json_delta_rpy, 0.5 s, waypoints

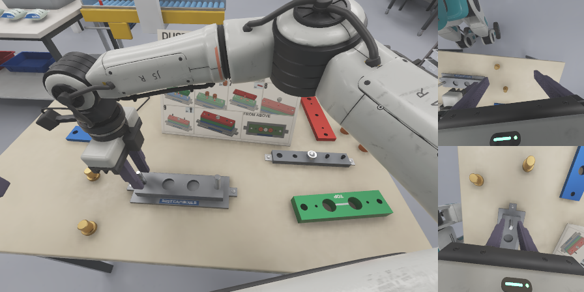R 410 134 61, 0 -1 -100, 97 -24 0, 35. L 320 340 227, 0 0 -100, 0 100 0, 128. Base. Camera 145 -13 466, 62 -11 -77, -18 -98 0

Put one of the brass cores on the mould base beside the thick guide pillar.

{"right": {"position": {"x": -6.3, "y": -23.5, "z": 46.9}, "rotation": {"roll": 0.2, "pitch": -0.2, "yaw": -6.4}, "grip": 0.61}, "left": {"position": {"x": 1.8, "y": -27.2, "z": -49.5}, "rotation": {"roll": 0.0, "pitch": 0.1, "yaw": -22.3}, "grip": 0.51}, "base": {"forward": -0.3, "left": 0.0, "turn_left": 0.0}}
